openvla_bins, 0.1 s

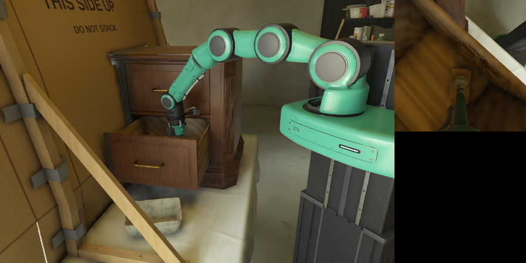R -50 113 1180, 16 86 48, 56 32 -76, 0. Camera 732, -3 -93 -36

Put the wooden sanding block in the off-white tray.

128 132 130 128 128 128 0
